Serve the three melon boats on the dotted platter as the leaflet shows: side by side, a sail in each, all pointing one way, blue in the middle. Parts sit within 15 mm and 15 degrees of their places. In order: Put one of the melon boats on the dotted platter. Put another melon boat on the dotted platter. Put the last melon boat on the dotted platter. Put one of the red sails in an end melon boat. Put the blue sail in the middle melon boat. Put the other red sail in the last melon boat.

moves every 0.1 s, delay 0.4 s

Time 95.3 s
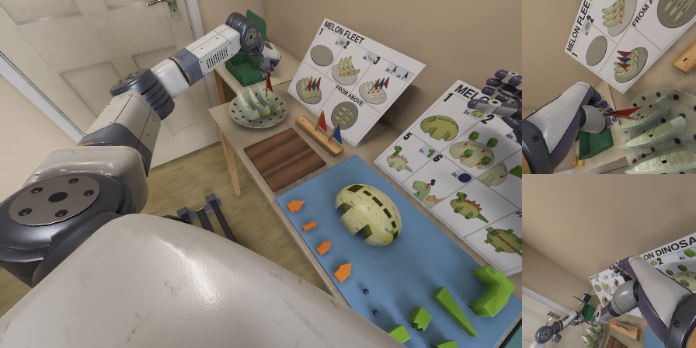C556 R603552332434504575575497567096t515488623i521606624m504606625r487607622l472604602e625596210 L505602433490594532417509445000t515461624i516445625m506456572r490460564l478460557e436567345

L500504503
L500503503
L500503503
L501503503
L501504502
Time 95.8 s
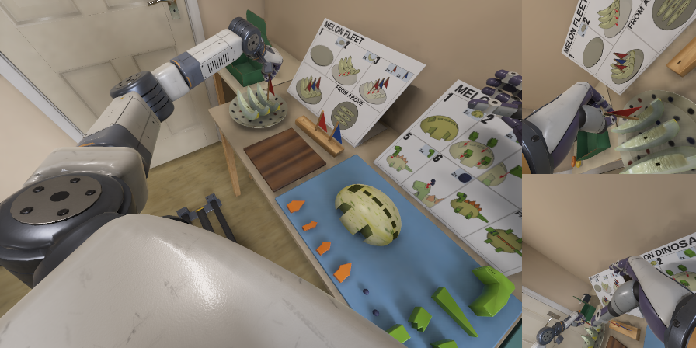C556 R603552332434504575575497567096t515488623i521606624m504606625r487607622l472604602e625596210 L507604431489594532417509445000t515461624i516445625m506456572r490460564l478460557e435569345

L500504500
L499504498
hold
L500501499
hold
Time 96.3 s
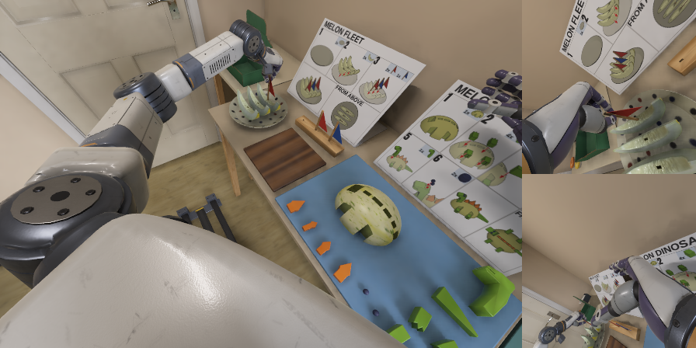C556 R603552332434504575575497567096t515488623i521606624m504606625r487607622l472604602e625596210 L507606432490594531417509445000t515461624i516445625m506456572r490460564l478460557e437569345

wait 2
L500504500
L500507500
L500509500
L500507500
L500504500
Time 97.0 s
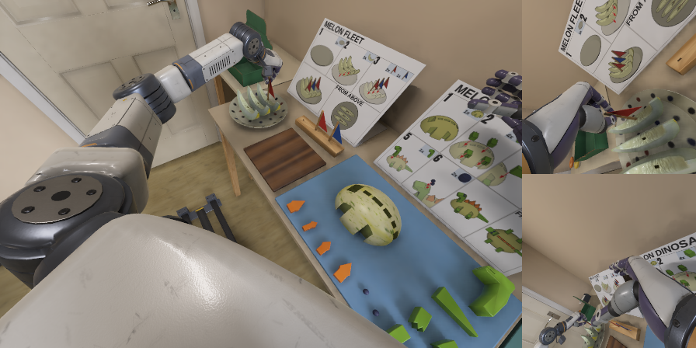C556 R603552332434504575575497567096t515488623i521606624m504606625r487607622l472604602e625596210 L507607432490594532417509445000t515461624i516445625m506456572r490460564l478460557e436570345

hold
hold
Lt500499500i500501500
Lt500501500i500501500
Lt500502500i500498500
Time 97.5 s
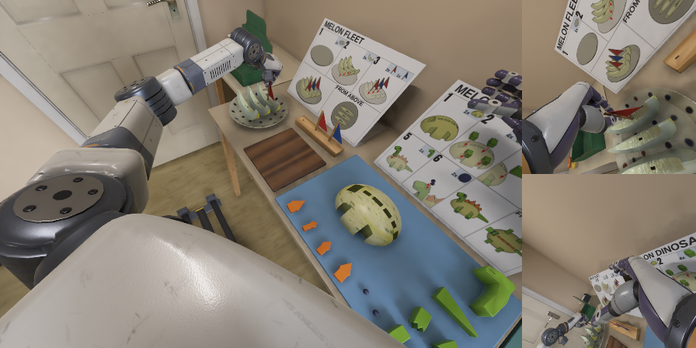C555 R603552332434504575575497567096t515488623i521606624m504606625r487607622l472604602e625596210 L507610432490594532417509445000t515461624i516445625m506456572r490460564l478460557e436571344

Lt500504500i499496500
Lt500508500i499491500m500500501l500500501
Lm500500502r500500501
Lr500500502
Ll501500501
Lm500500501
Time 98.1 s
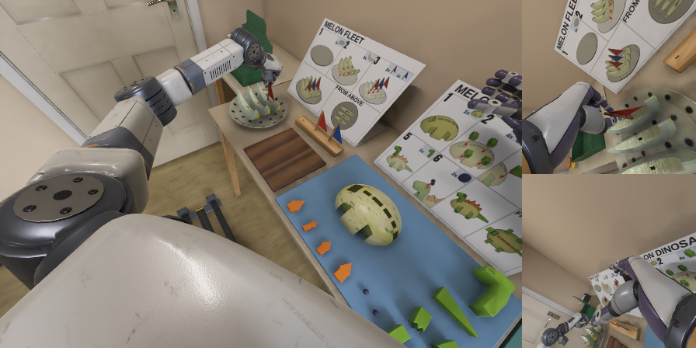C556 R603552332434504575575497567096t515488623i521606624m504606625r487607622l472604602e625596210 L507610432490594532417509445001t515465624i516441625m506456572r490460564l478460558e436571344

hold
Ll500501501
hold
L500493500
L500480499
L507471492
L519472481
L530480470500499500500e502492502
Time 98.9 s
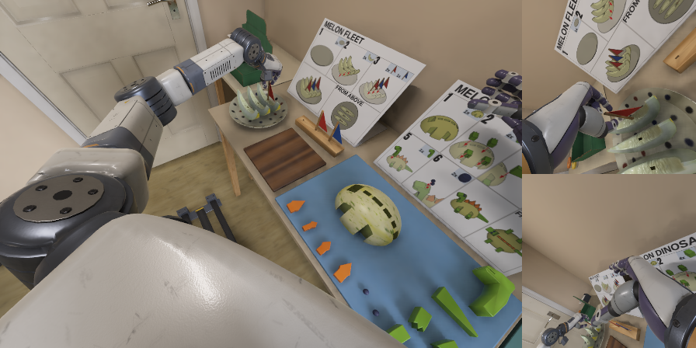C556 R603552332434504575575497567096t515488623i521606624m504606625r487607622l472604602e625596210 L507610432489594531417509445009t515470624i515436626m506456574r490460566l479461560e436571344

L537492464500498501500
L538500462
L539503461500499501500
L538503462500498500500
L539503461500498500500
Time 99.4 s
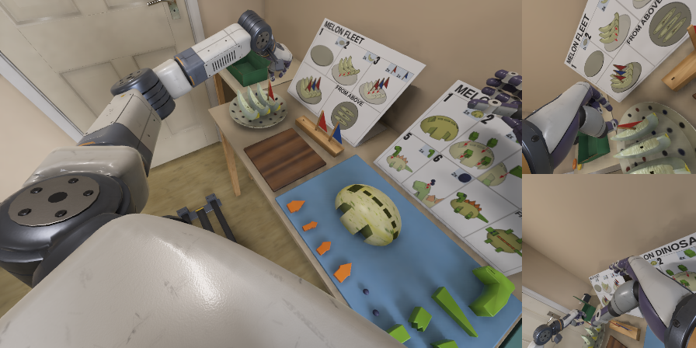C555 R603552332434504575575497567096t515488623i521606624m504606625r487607622l472604602e625596210 L516599423489594532418510444009t515470624i515436626m506456574r490460566l479461560e436567345

L539503462500498501500
L539503462500498501500e529502502
L539504461500498501500
L538504462
L537504463500499500500
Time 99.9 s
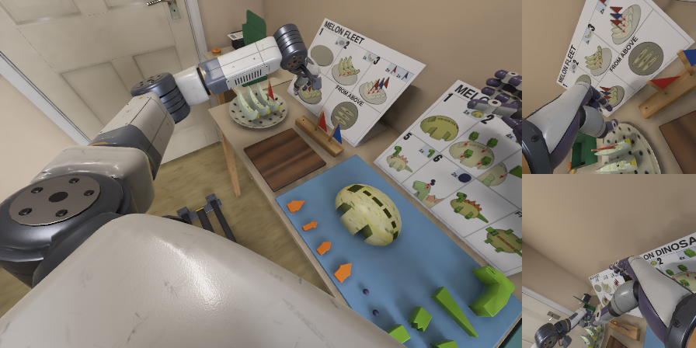C556 R603552332434504575575497567096t515488623i521606624m504606625r487607622l472604602e625596210 L536600403487594532419509441009t515470624i515436626m506456574r490460566l479461560e444570346

L532505468500498501500
L527506473
L520507480500499500500
L512505487
L505503495
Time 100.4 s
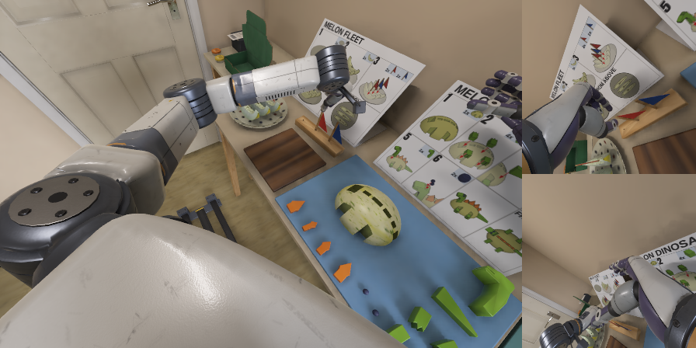C556 R603553332434504575575497567096t515488623i521606624m504606625r487607622l472604602e625596210 L556602384485594532421508439009t515470624i515436626m506456574r490460566l479461560e460572347

L501501499
hold
hold
hold
L499511500
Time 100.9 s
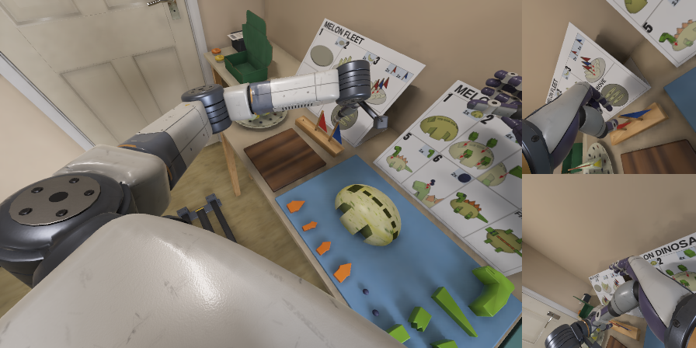C556 R603552332434504575575497567096t515488623i521606624m504606625r487607622l472604602e625596210 L564604377485594531422508438009t515470624i515436626m506456574r490460566l479461560e470575345

L499521499e497506499
L499523500
L500517500
L500510500
hold
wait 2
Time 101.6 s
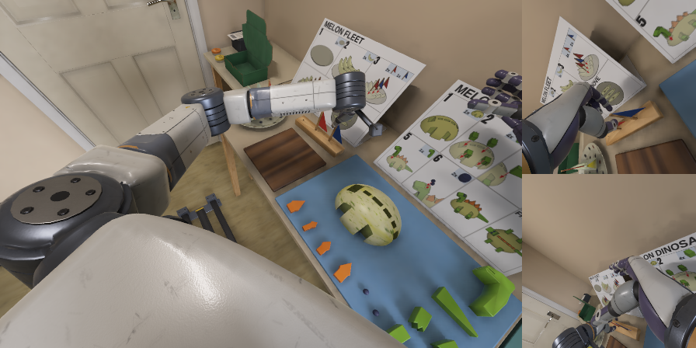C556 R603552332434504575575497567096t515488623i521606624m504606625r487607622l472604602e625596210 L563610377485594531422508438009t515470624i515436626m506456574r490460566l479461560e469576345

Lt500496500i500505500
hold
Lt500496500i501506500
Lt500496500i501506500
Lt500496500i501506500
Lt500496500i501506500
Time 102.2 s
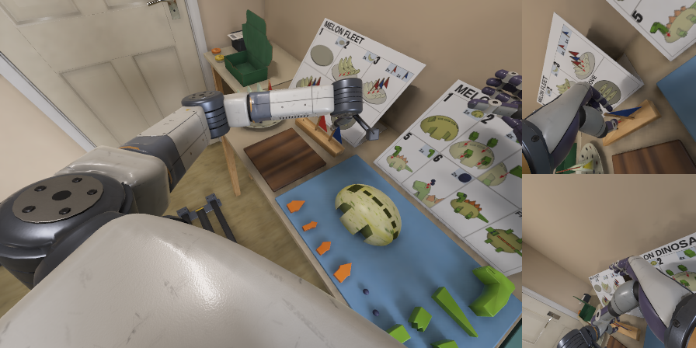C556 R603552332434504575575497567096t515488623i521606624m504606625r487607622l472604602e625596210 L563613377485594531422508438006t515469624i515438626m506456574r490460566l479461560e469578344

Lt500496500i501505499
Lt500496500i500504499
Lt500498499m500500499l500500499
Lm500500498r500500498
Li501504499l500499498
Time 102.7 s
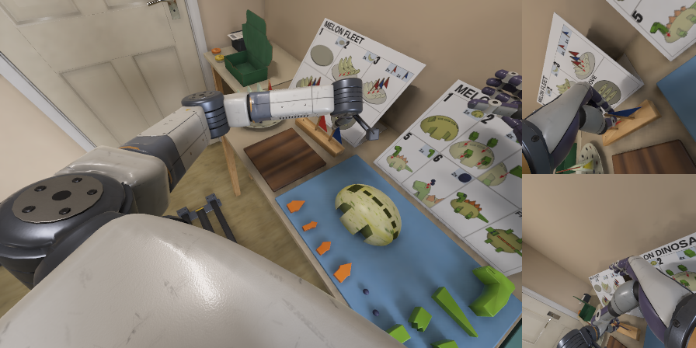C556 R603552332434504575575497567096t515488623i521606624m504606625r487607622l472604602e625596210 L563613377485594531422508438000t515463624i517446626m506456574r490460566l479461560e469578344

Lm500500498
hold
hold
L500496500
L500492499
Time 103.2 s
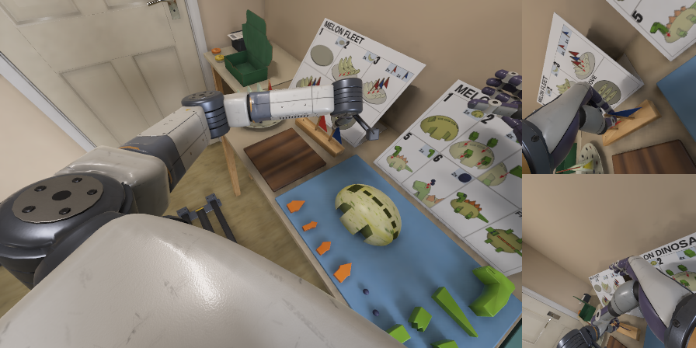C556 R603552332434504575575497567096t515488623i521606624m504606625r487607622l472604602e625596210 L563613377485594531422508438000t515463624i517447626m506456573r490460564l478461558e469578344

L501488499
L501486499
L501483500
L501483500
L500489499
L500496499
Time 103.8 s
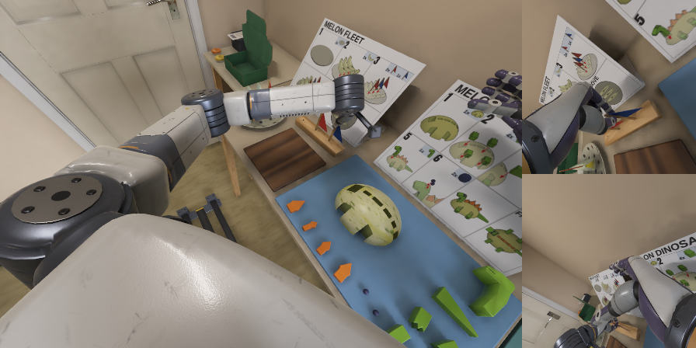C556 R603552332434504575575497567096t515488623i521606624m504606625r487607622l472604602e625596210 L563610376485594531422508438000t515463624i517448626m506456572r490460564l478460558e469577344

hold
hold
hold
L492491506
L483482513
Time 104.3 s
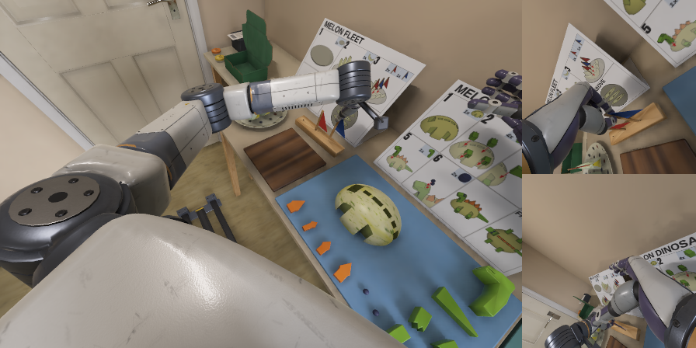C555 R603552332434504575575497567096t515488623i521606624m504606625r487607622l472604602e625596210 L564604376485594531422508438000t515463624i517448626m506456572r490460564l478460558e470574345

L473478521
L467480526500501500500
L462486530500501499500e464490504
L460491532
L458495533500501499500
L457497533500501499500
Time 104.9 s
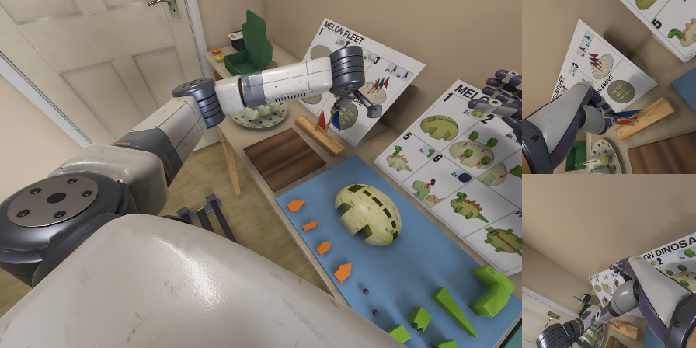C555 R603552332434504575575497567096t515488623i521606624m504606625r487607622l472604602e625596210 L557598381485594531422508438000t515463624i517448626m506456572r490460564l478460558e464571347

L458498533500501498500
L458498533
L458498533
L458497533500500499500e473493495
L458497533500501498500e474493494
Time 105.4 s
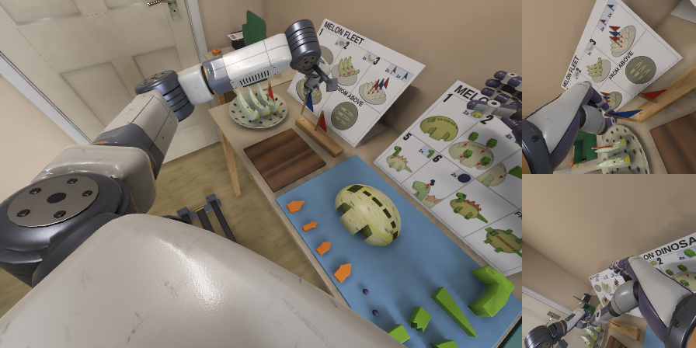C556 R603553332434504575575497567096t515488623i521606624m504606625r487607622l472604602e625596210 L536594397487594532421509439000t515463624i517448626m506456572r490460564l478460558e445569347

L458497533e478494494
L459500532e483496495
L460505531500500499500e485498495
L469514524
L479523516
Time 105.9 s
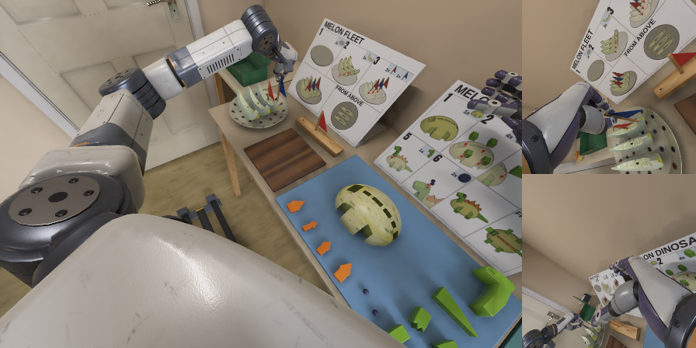C556 R603552332434504575575497567096t515488623i521606624m504606625r487607622l472604602e625596210 L514592414490594532421511440000t515463624i517448626m506456572r490460564l478460558e430566344

L490524508
L497518503
L501510500
hold
hold
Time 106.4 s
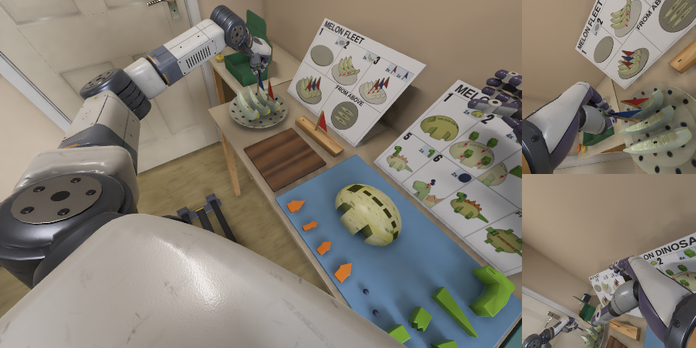C556 R603552332434504575575497567096t515488623i521606624m504606625r487607622l472604602e625596210 L496599427491594532421512441000t515463624i517448626m506456572r490460564l478460558e423567341

L500500500
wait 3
L503502497
L505504494
L504505495
L502504498
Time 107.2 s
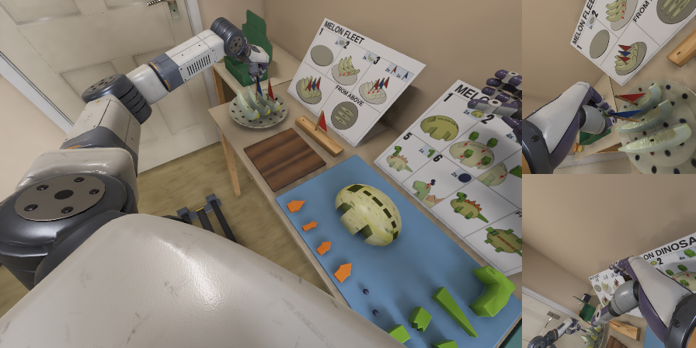C556 R603552332434504575575497567096t515488623i521606624m504606625r487607622l472604602e625596210 L496602428491594532421513441000t515463624i517448626m506456572r490460564l478460558e423568341

L500505500
L500506500
L500506500
L500505500
hold
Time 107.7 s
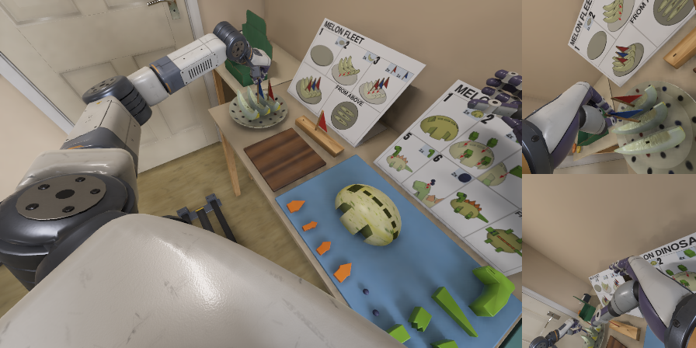C556 R603552332434504575575497567096t515488623i521606624m504606625r487607622l472604602e625596210 L497604426491594532421513441000t515463624i517448626m506456572r490460564l478460558e423569340

hold
hold
L500504500
L500508500
L500509500
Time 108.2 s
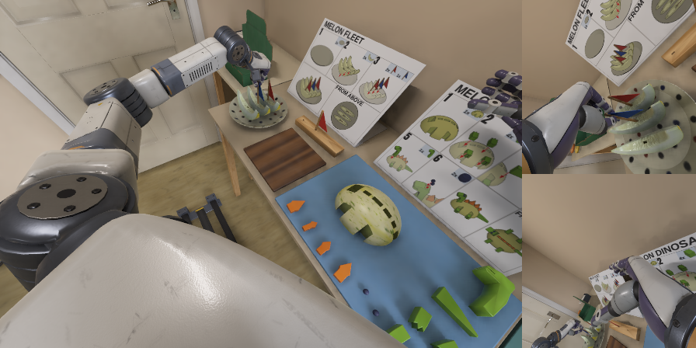C556 R603552332434504575575497567096t515488623i521606624m504606625r487607622l472604602e625596210 L497606426491594532421513441000t515463624i517448626m506456572r490460564l478460558e423570340

L500507500
hold
L500502500
hold
hold
hold
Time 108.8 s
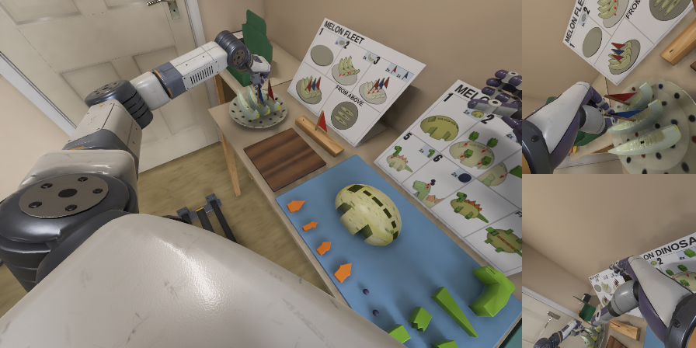C556 R603552332434504575575497567096t515488623i521606624m504606625r487607622l472604602e625596210 L497609426491594532421513441000t515463624i517448626m506456572r490460564l478460558e423571340

Lt501499500i500501500
Lt501500500i500501500
Lt500502500i500498500
Lt500504500i500496500
Lt500509500i499486500m500500501
Lt500509500i498483499m500500502r500500501l500500501
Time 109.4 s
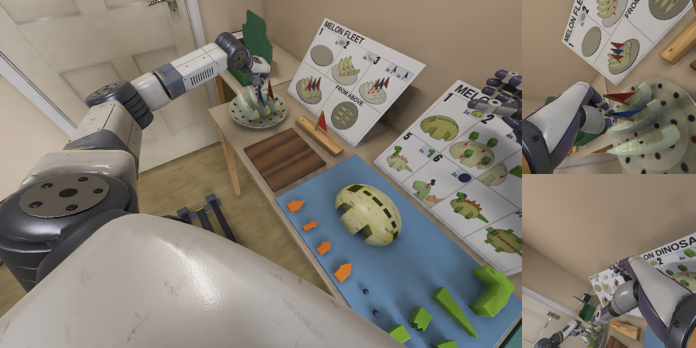C556 R603552332434504575575497567096t515488623i521606624m504606625r487607622l472604602e625596210 L497610426491594532421513441000t515464624i517447626m506456572r490460564l478460558e423571340

Lt500504500i498490499
Lt500499500i499497499r500500502
Li500502500m500500501
Ll501501501
Li500501500
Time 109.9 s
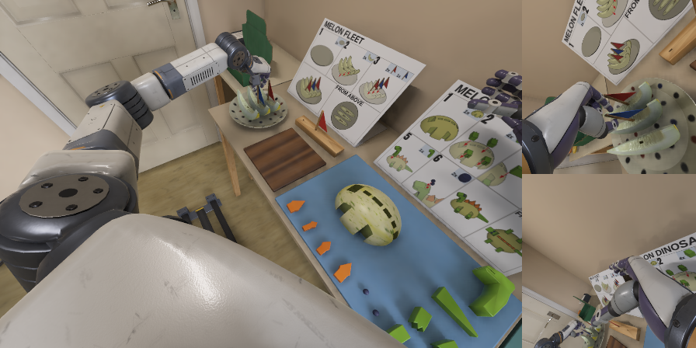C556 R603552332434504575575497567096t515488623i521606624m504606625r487607622l472604602e625596210 L497610426491594532421513441011t515473624i516436625m506456573r490460565l478460558e423571340

hold
L501493499
L501480499
L509472494
L522473486
L536482477500501501500
L543492473e518498507
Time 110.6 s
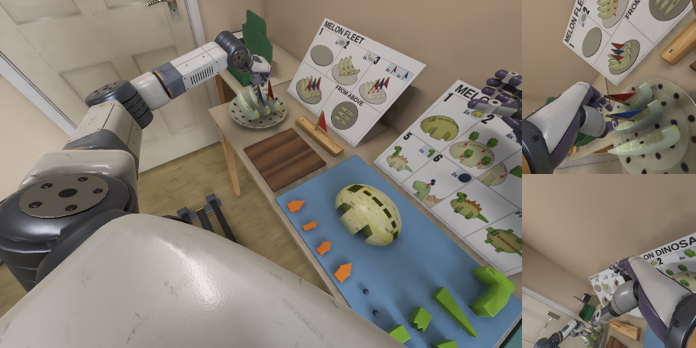C556 R603552332434504575575497567096t515488623i521606624m504606625r487607622l472604602e625596210 L497608426491594532421513441009t515470624i515436625m506456574r490460566l479461560e423571340

L545501471500500502500
L545503471
L545504471500499502500
L545504471
L546504471500500501500
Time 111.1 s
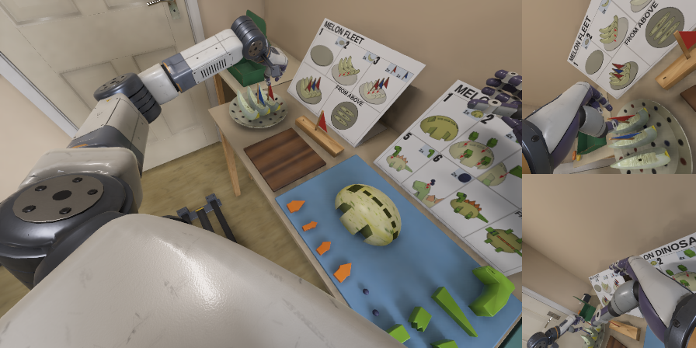C556 R603552332434504575575497567096t515488623i521606624m504606625r487607622l472604602e625596210 L512599417490594532420512441009t515470624i515436625m506456574r490460566l479461560e428568343

L545504471500500501500
L542505473500500502500e535501503
L538506475
L531506480500500501500
L524507485
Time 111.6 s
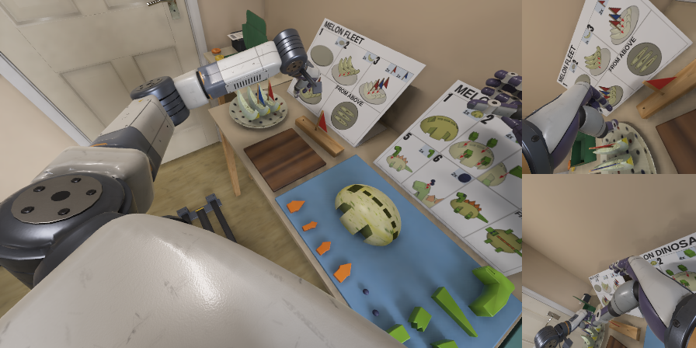C556 R603552332434504575575497567096t515488623i521606624m504606625r487607622l472604602e625596210 L536601402488594532420510441009t515470624i515436625m506456574r490460566l479461560e444572346

L514505491
L506503496
hold
hold
hold
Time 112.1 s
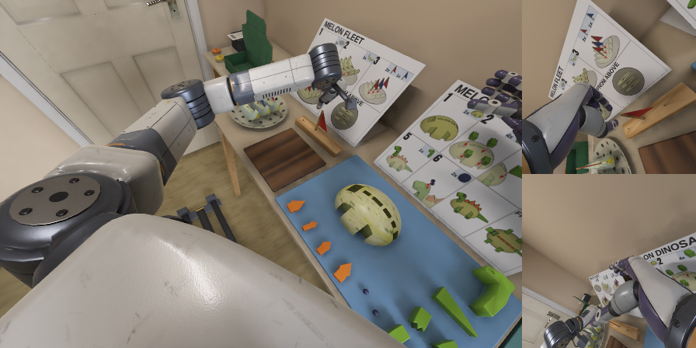C555 R603552332434504575575497567096t515488623i521606624m504606625r487607622l472604602e625596210 L553604392486594532420508440009t515470624i515436625m506456574r490460566l479461560e459573346

hold
L496500502500497500500
L493500503500494500500
L494500503500495500500
hold
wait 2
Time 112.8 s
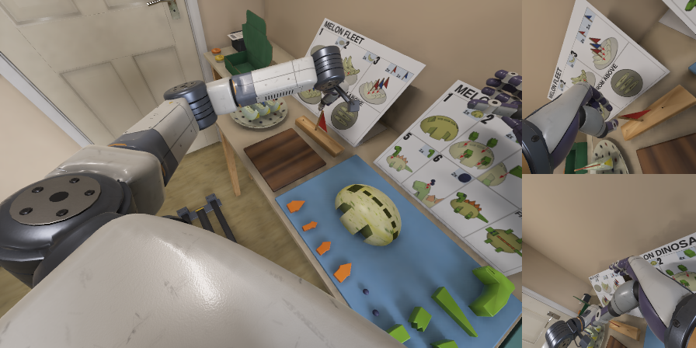C556 R603552332434504575575497567096t515488623i521606624m504606625r487607622l472604602e625596210 L553604391485594532421508439009t515470624i515436625m506456574r490460566l479461560e460574346

L500511501
L500521502
L500523501
L500517501
L500509500
hold
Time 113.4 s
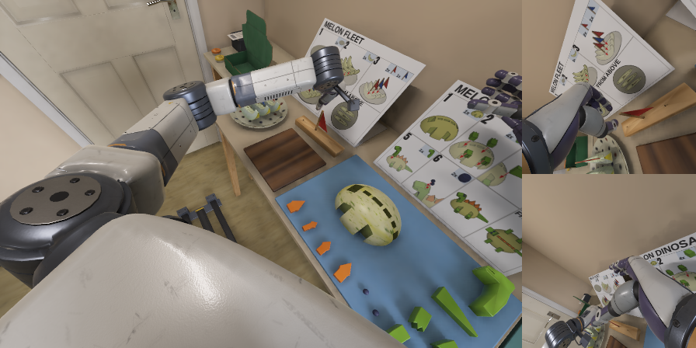C555 R603552332434504575575497567096t515488623i521606624m504606625r487607622l472604602e625596210 L552605392484594532424509436009t515470624i515436625m506456574r490460566l479461560e460574346

L500500500
hold
hold
Lt500495500i500505500
hold
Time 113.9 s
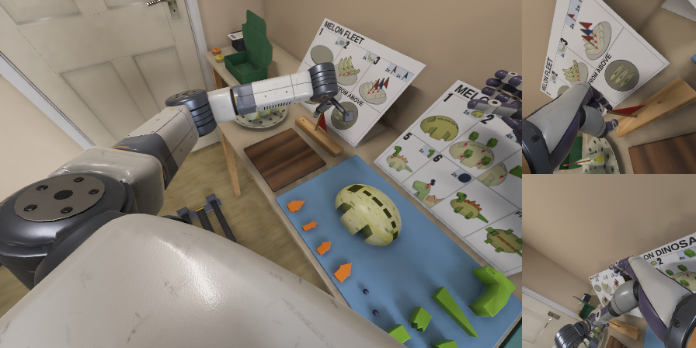C555 R603552332434504575575497567096t515488623i521606624m504606625r487607622l472604602e625596210 L552613393484594531424508436009t515470624i515436625m506456574r490460566l479461560e460578345

Lt500495500i500505500
Lt500495500i501505500
Lt500496500i501505500
Lt500496500i501505500
Lt500495500i501505500
Li500505500
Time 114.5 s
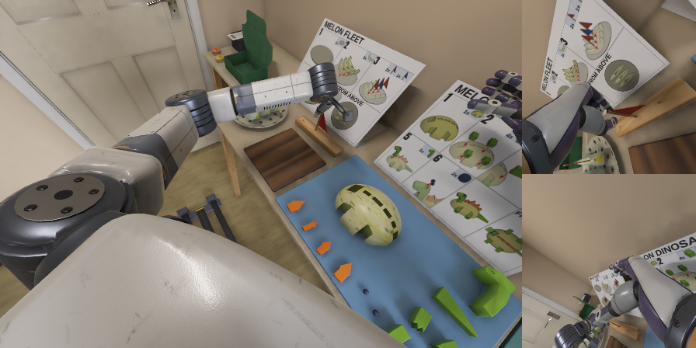C556 R603552332434504575575497567096t515488623i521606624m504606625r487607622l472604602e625596210 L552613393484594531424508436002t515465624i516441626m506456574r490460566l479461560e460578345

Lt500499499i500502499
Lt500497499i500504499m500500499r500500499l500500499
Lt500496499i501504499m500500498r500500498
Ll500499498
Lm500500498r500500498
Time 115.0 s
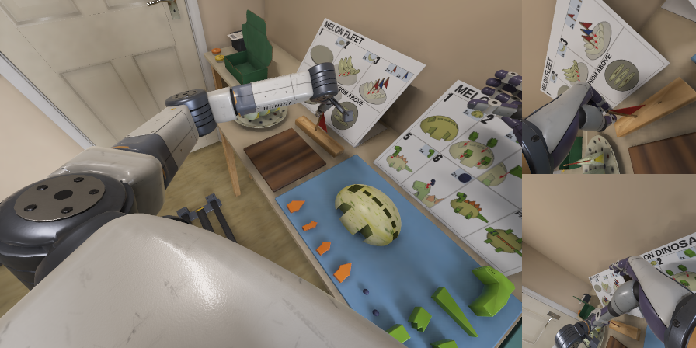C556 R603552332434504575575497567096t515488623i521606624m504606625r487607622l472604602e625596210 L552613393484594531424508436000t515460625i516447626m506456574r490460566l479461560e460578345

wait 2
L500496499
L500492499
L500488500
L500486500
L500483499
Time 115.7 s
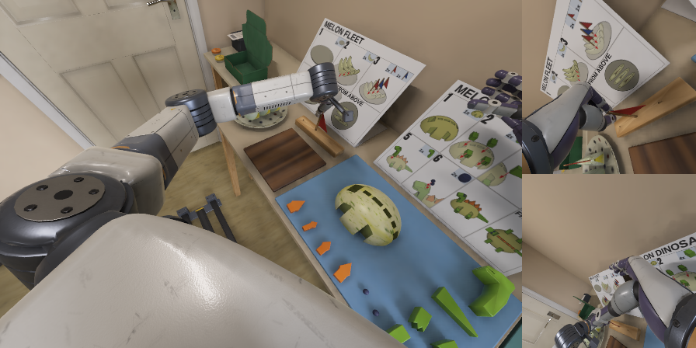C556 R603552332434504575575497567096t515488623i521606624m504606625r487607622l472604602e625596210 L552613393484594531424508436000t515459625i517450625m506456571r490460564l479460557e460578345

L500483499e500489503
L500489500
L500496500
hold
Lt501496499i500503499
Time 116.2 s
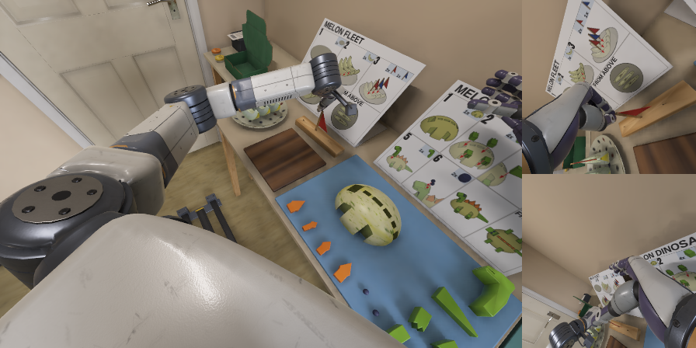C556 R603552332434504575575497567096t515488623i521606624m504606625r487607622l472604602e625596210 L552607392484594531424509436000t515459625i517450625m506456571r490460564l479460557e460575346

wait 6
Lt501496499i501502499
hold
Lt501497499i500501500
Li500499500m500500501r500500501l500501501
Lt501497499m500500502
Lt501496499i500501500
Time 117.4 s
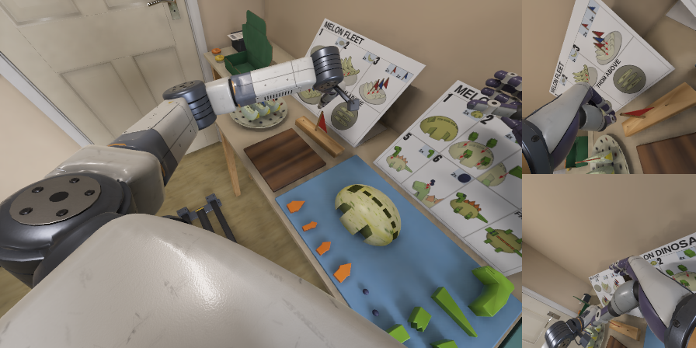C556 R603553332434504575575497567096t515488623i521606624m504606625r487607622l472604602e625596210 L552604392484594531424508436000t514460625i517450625m506456571r490460564l479460557e460573346

Lt501497499i500499500r500500501l500500501
Lt501496499
Lt500496499i500502499
L502500497t501500500i500499500
L504500494500501500500t501507500i499493500m500500501
L504500494t501511500i499489500r500500501
Lt500510500i498490500
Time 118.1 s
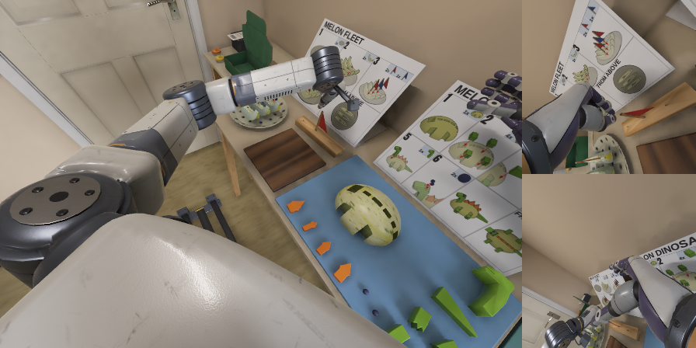C556 R603553332434504575575497567096t515488623i521606624m504606625r487607622l472604602e625596210 L552604392484594531424508436000t515460625i517447626m506456573r490460565l478461559e460573346

hold
hold
hold
L500511500
L500521500
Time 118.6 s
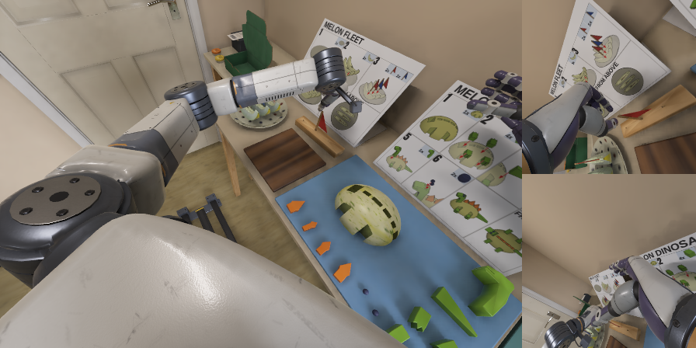C555 R603553332434504575575497567096t515488623i521606624m504606625r487607622l472604602e625596210 L553604390484594532423508437007t515469625i516437626m506456574r490460566l478461559e461574346

L500523500
L500518501
L500510500
hold
hold
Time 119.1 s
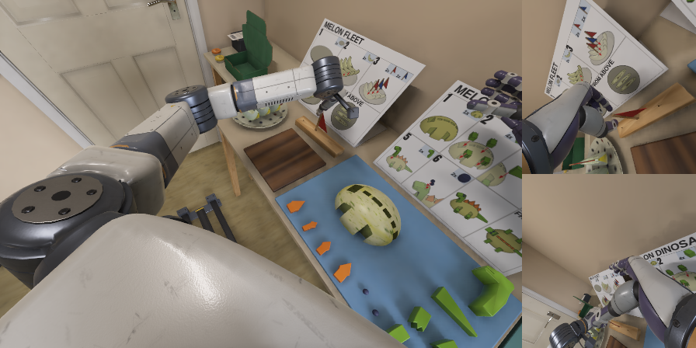C556 R603553332434504575575497567096t515488623i521606624m504606625r487607622l472604602e625596210 L553610390484594531423508437009t515470625i515436626m506456574r490460566l478461559e460576346

hold
Lt500494500i501506500
hold
Lt500494500i501506500
Lt500495500i501507500
Lt500495500
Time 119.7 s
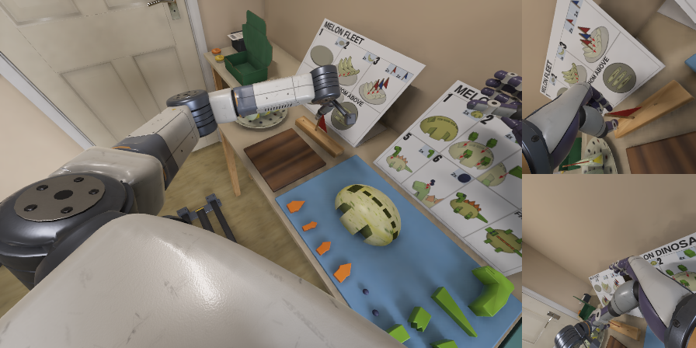C556 R603553332434504575575497567096t515488623i521606624m504606625r487607622l472604602e625596210 L553613390484594532423508437009t515470625i515436626m506456574r490460566l478461559e460578345

Lt500495500i501506499
Lt500494500
Lt500497499i500504499m500500499r500500499
Li500504499m500501498r500500498l501500499
Lt500499499
